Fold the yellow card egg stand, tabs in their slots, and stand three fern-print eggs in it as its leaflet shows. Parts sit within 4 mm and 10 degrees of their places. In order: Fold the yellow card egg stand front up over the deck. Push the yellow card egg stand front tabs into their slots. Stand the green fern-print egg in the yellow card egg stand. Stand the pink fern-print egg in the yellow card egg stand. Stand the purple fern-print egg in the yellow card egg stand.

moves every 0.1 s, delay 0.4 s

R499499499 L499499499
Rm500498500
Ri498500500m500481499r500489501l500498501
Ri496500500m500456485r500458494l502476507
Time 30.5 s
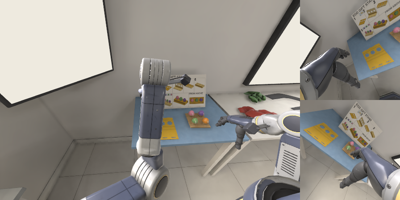C536 R592599319500600500485500599096t515488623i521606624m504606625r487607622l472604602e606615259 L505575338500600500515500401096t515512623i521394624m504394625r487393622l472396602e503590276

Ri495500500m502445462r502437467l506446496
Rm502459456r503449447l507439468
Ri498500500m502482469r502477457l505461455
Rl501489465
Rm500499494r500500496l500500486
Rm500500495r500500498l500502495
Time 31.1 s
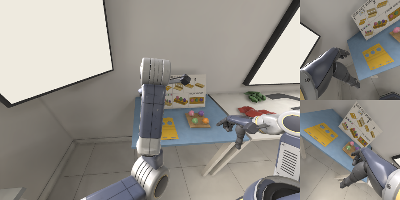C536 R592599319500600500485500599076t515488623i517605624m505553599r488550603l476563606e606615259 L505574338500600500515500401096t515512623i521394624m504394625r487393622l472396602e503590277

Rr500500498l500501497 L499500498t507496501i500497499m500499500
Rr500500498 Lt537474501i501491496m500491499r500496499
Rr500500498 Lt558443487i503475486m500478495r499487495l497496497
Rr500500498l501500499 Lt550418467i505470479m500461483r497472485l494491493
Lt510412453i505470475m500465479r496469480l490484486
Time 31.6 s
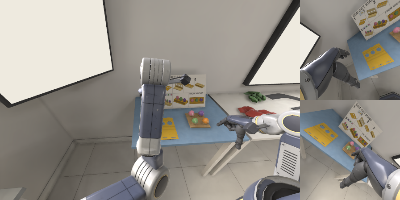C536 R592599319500600500485500599072t515488623i515605624m506543575r490540570l478539562e606615259 L505574338500600500515500401096t515512623i521394624m504394625r487393622l472396602e503590277

Lt485439464i503484485r496479484l491484485
Rr500501499 Lt480469481m500491491r498489489l494489489
Lt486488493i500497496r499496495l497495494
Rt500501500i500499500 Li500499498l498497496
R495501502t500509501i500491501e501500499 L498502499500502500500l499497496
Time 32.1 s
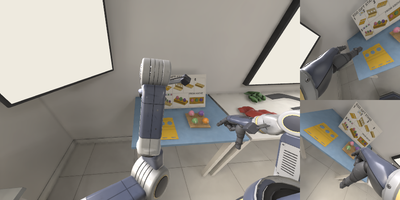C536 R592599319500600500485500599072t515488623i515605624m506544574r490540567l479539560e606615259 L505575338500600500515500401045t575417587i526361603m504352608r484362605l465386595e503590276

R488504509t500512501i500488501e502498498 L496507500501506500500t498499500i500500499l499497497e500506496
R481508516500501500500t500514500i500484496e505495498 L493513502501510499500i500500499e501509492
R475511521t500512494i500486489e507493500 L491518503501513499500l500498498e502511490
R472512522501501500500t500513487i500487484e508491504 L490522503501516499500i500499499l500500499e501512489
R471512523501501500500t501513490i500496498e503494511 L489524503501517499500i501495494l500501501e498513492
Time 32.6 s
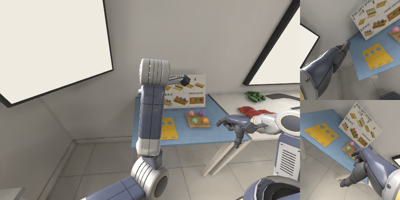C536 R590600320500600500485500599063t515493624i516599625m506543574r490540566l479539560e606615259 L505575338500600500513500401029t556396575i526359600m504347602r483355597l460378587e503591277

R471512524501501500500t500513497i500490499m500500498r500500498l500500498e496499518 L489524504501517500500e493514497
R471512524501501500500t500502494i500499496m500500501r500500499l500499500 L488524504501518500500
R472512524501501500500t500504496i501495496m500500499r500500499l500500499 L488524504501518499500l500501500
R472512524500502500500t501510494i502491497m500500497r500500497l500500498 L489524504501517499500
R472512523t500498500i500501499m501500500r500500501l500500501 L489524503501517499500l500498497
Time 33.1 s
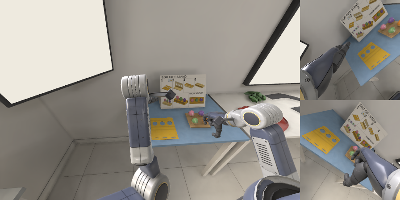C536 R577606333500600500487500599032t516515613i515581615m506543574r490540566l479539560e609611261 L500587341502600501485501401028t556396575i526360601m504347602r483355597l460379587e503597272

R472512523501501500500t500502500i500497497m500500499r500500499l500500499 L489524503501518499500l499496495
R472512523t500492499i499508498m500500503r500500502l500500502 L488524504501518499500i500500499
R472512523501501500500t500495498e490496522 L488524504501518499500
R472512524e488496522 L489524503501518499500i500500499
R472512524501501500500i500502500e481501522 L489524503501518499500i500496495
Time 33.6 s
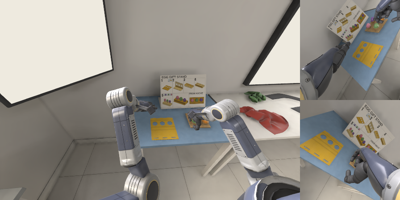C536 R562614346500600499489501599021t516521609i517572610m506543572r490540565l478539559e605611273 L495600343503600502453503412029t556396575i527359600m504347602r483355597l461381590e497605272

R472512523501502500500 L489524504501517499500
R472512523 L489525504501517499500
R472512524 L489524504501518499500
R472512524501501500500 L489524504501518499500
R472511523 L488524504501517499500
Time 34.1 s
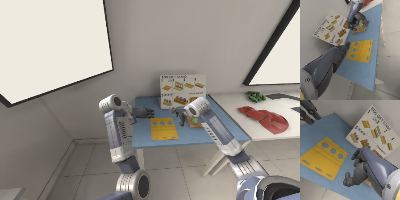C536 R547621360500600499491500600030t516516608i516578608m506543575r490540566l478539560e597611286 L489614346505600503425506434028t556396575i526361602m504347602r483355597l460380588e489610275

R472511523500501500500 L488524504501517499500
R472512523501501500500 L489524504501518499500
R472512524501502500500e479491519 L490524504501518499500
R472512524e478489519 L493528503501515500500
R473512523501501500500 L499533502501510500500
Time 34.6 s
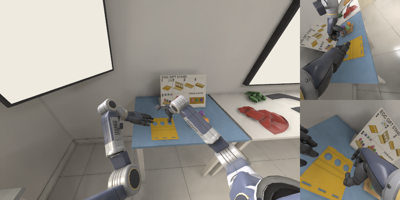C536 R531628374500600500493500600030t516515608i516578608m506543575r490540566l478539560e587609297 L484628349508600502408508462028t556396575i526360601m504347602r483355597l460380588e480613279

R477516519 L503532500500505500500
R483523513 L505525499
R491525507 L504514499
R497521502 L502505499
R500513499
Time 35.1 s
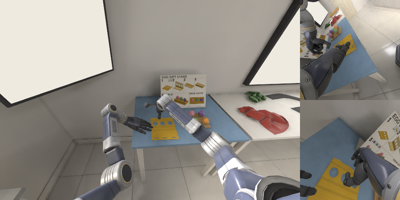C537 R517636387501600500495500600030t516515608i516578608m506543575r490540566l478539560e575604307 L481644351509600501401509488028t556396575i526360601m504347602r483355597l460380588e473614282

R500506498
R500501499500501500500
hold
R499499499
hold
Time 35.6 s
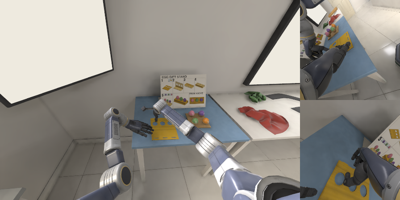C536 R513646390500600500495500600030t516515608i516578608m506543575r490540566l478539560e569606307 L482649351509600500401509489028t556396575i526360601m504347602r483355597l460380588e472616280

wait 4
R500498498 L499499498
hold
R500499498 L500499498
hold
hold
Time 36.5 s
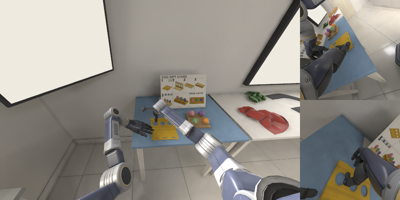C536 R513646390500600500496500600030t516515608i516578608m506543575r490540566l478539560e569606307 L482649351509600501401509489028t556396575i526360601m504347602r483355597l460380588e472616280

R499506497 L502506498
R498513496 L505513496
R498515497 L504517496
R499513498e500502498 L502517498
R500512498 L500515499
R500510499 L499512499
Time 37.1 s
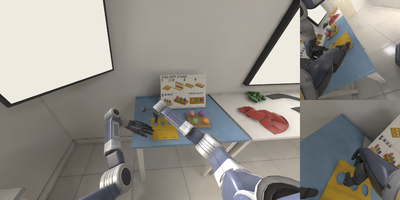C536 R513648389500600500496500600030t516515608i516578608m506543575r490540566l478539560e569607307 L483651350509600500401509489028t556396575i526360601m504347602r483355597l460380588e472616280

L499510499
L500511499i500498497m500501502
L500509499i501499497m500502503
hold
R500503499t501504499i501495499 Li500503503m500505505
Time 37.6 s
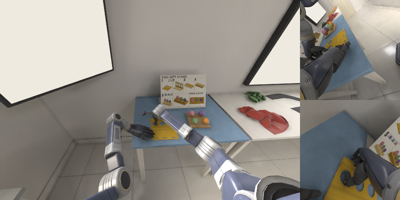C536 R513654389500600500496500600030t516516607i516578608m506543575r490540566l478539560e569609306 L484659350510600501401510489030t556396575i526358599m504345600r483355597l460380588e471619278

Li500500498m500505506r500501502
Li500500498m500505506
Rt501505500i500495501 L500506498i500500497m500506506
Ri500500501 Li500504502r499502502
Li500501499m500507508
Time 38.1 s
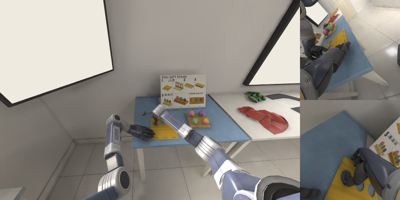C536 R513655389500600500496500600028t516517607i516576607m506543575r490540566l478539560e569609306 L484660351512599502401512489031t556396575i527357597m504344598r483355596l460379588e471619278

Ri500502500 Li500500498m500508509
Rt499498500i500497500m500500499 Li500500498m500508510
Rt499500499i500495499m500500497r500500498l501500498 Li500501501m500506508
Rr500500497 Li500501503m500507508
Rt500502499i500495499m500500497l501500497 Lm500509510r499503503
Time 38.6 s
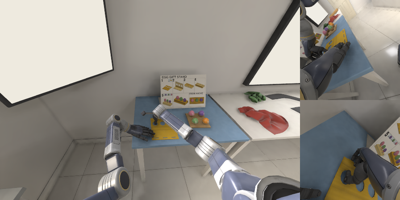C536 R513655389500600500496500600021t517522606i517574607m506543575r490540566l478539560e569609306 L484660351512599502401513489031t556396575i527356595m504344598r482354596l460379588e471619278

Ri501495500m500500497r500500497 Lm500510511
Rt501503500m500500497r500500497l500500498 Li500501502m500510511r499503503l500498497
Rt501504499i501494499m500500497l500500498 Li500501502m500511512r499503503
Ri501493499m500500497r500500497l500501498 Li500501502r499503504
R500501498500499500500t500505499i501492498m500500497l501501498 Li500501503m500512512
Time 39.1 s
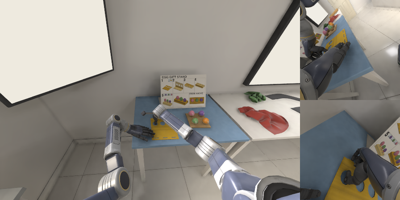C536 R513655390500600500496500600022t516522606i517573607m506544571r490540563l479539557e569609306 L484660351513599502401513489031t556396575i527356595m505344598r482354596l460379588e471619278

R500498498502499500500m500500497r500501497l501501498 Lm500512513
R500495498503500500500m500500497l500501498 Li500501502m500512513
R499494499504500500500m500501498 Li499500500m500513513r499502502
R499494499505500500500m500501498r500501498l500501498 Li500501501
R500493498506500500500 Lm499513513
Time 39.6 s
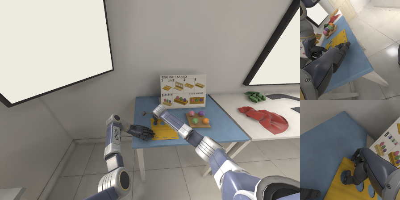C536 R513655390500600501495499600021t517522606i517573607m506544566r490540559l479540554e569609305 L484660351513599502401513489031t556396575i527356597m505345600r482355598l461379588e471619278

R500492498507500500500
R500492498507500501500t500506498i501493498r499502499 Li500500499
R500492497509500501500 Lm500513513
R500491496511500500500 Li500499499r499501501
R500489495513500500500 Li500499498m500514513
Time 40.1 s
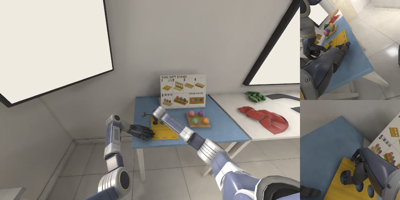C536 R513651390500599511496489599022t517521607i517572608m506545563r490541556l478542551e571611303 L484660351513599502402514489030t556396575i527357598m504346601r482356598l461379588e471619278

R500488493515500501500e507512484
R500487492517500501500e507513481 Li500499498r500501500
R500488492517500501500 Lm499514514
R500488491517500500500 Li500499497r499500500
R500488490517500500500 Li500499497r500499500
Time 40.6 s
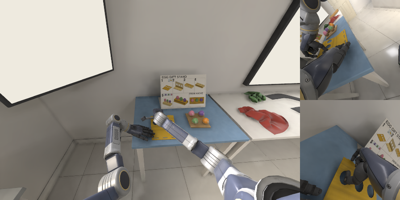C536 R513646389499595531496469595022t517521607i517572608m506545563r490543556l478542551e574616297 L484660351513599502402514489030t556396575i527357598m504346601r482356598l461379588e471619278

R500489490517500501500 Li501498496
R500490490517500501500 Li501498495
R500491489516500500500 Li501497494m500515514
R500491489516500500500e497510479 Li500497494r500499499
R500493491514500500500e498507483 Li500500501m499516515
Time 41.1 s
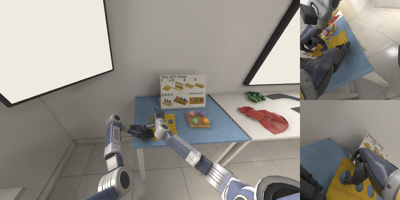C536 R513640386498580560497440580022t517521607i517572608m506545563r490543556l478542551e576625285 L484660351513599502402514489030t556396575i526357598m504346601r482355598l461379588e470619278

R500495493510500500500 Li500501503r501500500
R500496495506500500500t500503499i500497499 Li500502504
Rt500501500i500500501 Li500502503m499516515l500501501
Rt500498500i500502500 Lm499517516l499498497
Rt500497500i500504500
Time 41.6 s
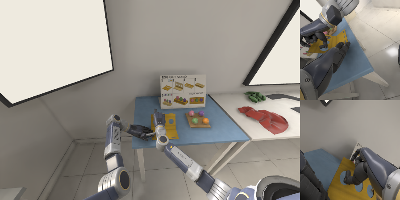C536 R513635381497560580497420560022t517521607i517572608m506545563r490543556l478542551e573632272 L484660351513599502402513489032t556396575i527354593m505346601r482354597l461379588e470619278

R500500500t499493502i499508501m500499505r500498504l500498504
Rt499495501m500498507r500499504l500499503
Rm500499509r500498507l501498506
Rm500500506l501499504 Lm499518516l500498497
Rm500501504r500500504l500500503 Lr499500500
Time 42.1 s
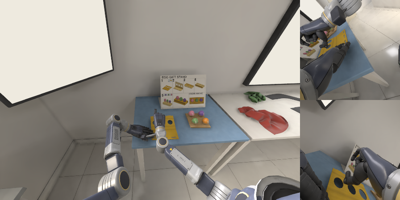C536 R513634381497557582497418557026t516519607i517574608m506545563r490543556l478542551e573633270 L484660351513599502402513489030t556396575i527356597m504346601r483355597l460380588e470619278

Rr500500502l500500502
Rr500500502l500500502 Lm500518516
Rm500500501
Rr500500502
Lm499518516
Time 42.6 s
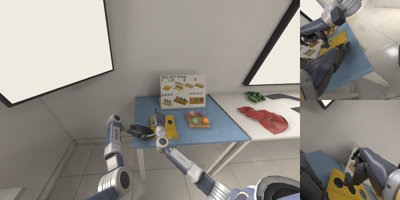C536 R513634381497557582497418557032t516515608i516579609m506544573r490541564l478540558e573633270 L484660351513599502402514489030t556396575i527356597m504346601r482355597l461380588e470619278

hold
R499500500
Lm499518517
R500500500
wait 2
R500501501497500500500t500501500i500499500 Lm499517516
R500501503493500500500t500500499i500499499
R500502505488500500500 Lm500518516
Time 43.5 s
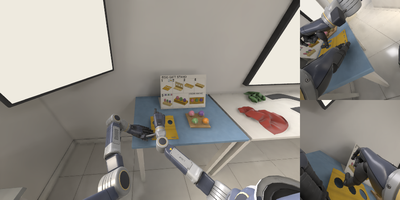C536 R513634381497557582497418557032t516515608i516579609m506544574r490541566l478539559e573633270 L484660351514599502402514489030t556396575i527356597m504346602r482355597l461380588e470619278

R500503507485500499500
R499503507483500499500
R499503508482500499500
R499504508481500499500 Lm499518516
R499505508481500499500
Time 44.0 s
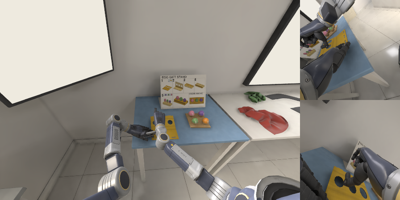C536 R513635383497568573497427568031t516515607i516578608m506544574r490541566l478539559e573631273 L484660351514599502402514489030t556396575i527356597m504346602r482355597l461380588e470619278

R498504508481500500500e501478531
R499504508482500500500e499477530
R499505508482500499500
R499506508481500499500
R499509507483500499500
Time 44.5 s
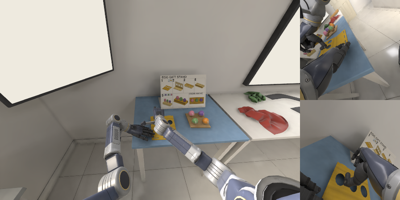C536 R513639386498589546496454589031t516515607i516578608m506544574r490541566l478539559e575623288 L484660351514599502402514489030t556396575i527356597m505347602r482355597l461380588e470619278

R499514505485500500500
R499519503486500500500
R500521501488500500500 Lm499518515
R500516496491500500500
R500508491493500500500
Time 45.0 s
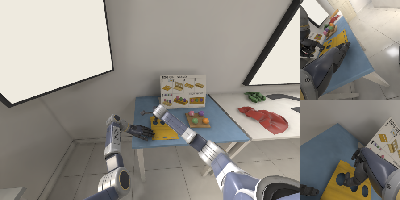C536 R513643389500599515496485599031t516515607i516578608m506544574r490541566l478539559e572612302 L484660351514599502402514489030t556396575i527356597m505346602r482355597l461380588e470619278

R500496489496500499500 Lm499519516
R501486488498500499500
R501480487e508496501 Lm499520517
R500477485499500500500
R500474480
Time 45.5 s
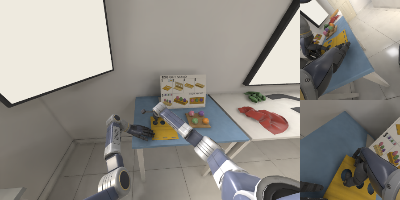C536 R512651387500600496496504600031t516515607i516579608m506544574r490541566l478539559e568609306 L485660351514599502402514489030t556396575i527356597m504347601r482355597l461380588e470619278

R500472475498500500500 Lm499520517
R500474468i500496499
R501477463 Lm499520518
R501484459i500493498e510506492
R501490457i500492498e509508490
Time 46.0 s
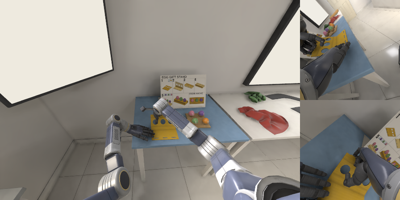C536 R513638378500600495496505600033t516515607i516582609m506544575r490541566l478539559e571608305 L485660351514599502402514489030t556396575i527356597m504347602r482355597l461380588e470619278

R501498458i501491498e507511487 Lm499519517
R500505462
R500509466i500496499
R501513468
R501517471i500499499
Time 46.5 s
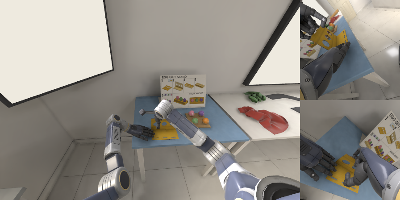C536 R514628358500600494496506600031t516515607i516579608m506543574r490541566l478539559e576611302 L484660351514599502402514489030t556396575i527356597m504347602r482355597l461380588e470619278

R500519474 Lr499500500
R500521477i499500500e504514478 Lr498500500
R500523481e505512478 Lm501519517r497500500
R500522488i499500501 Lr496500500
R500519493i499500501 Lr496501500
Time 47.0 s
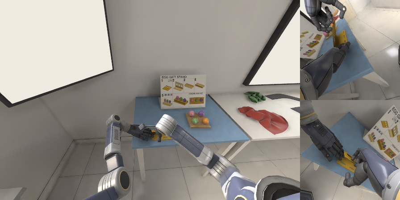C536 R515635341500600494496506600030t516515607i516576607m506544574r490541566l478539559e578620291 L484660351514599502402514490030t556396575i527356597m503346602r485356599l461379588e470619278

R500512496 Li500499499m501519517r496501500
R500506498 Li499499499m501519517r497500499
Ri499501502 Li499500500m501520518r497499498
Li500501501
Li500501501m501521518r497500499
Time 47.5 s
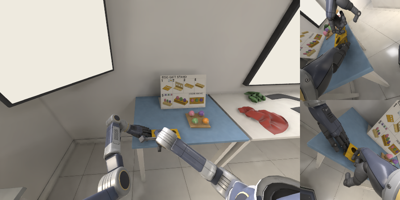C536 R515645334500600494496506600031t516515607i516578607m506544574r490541566l478539559e580626280 L484660351514599502402514489031t556396575i527356597m504346601r483356598l461379588e470619278

R501497502 Li500501501r497499499
R501487507i499501502 Li500501500
R500478515i499502502
R499472524 Lm501521517r497500500
R498471530 Lr498499499
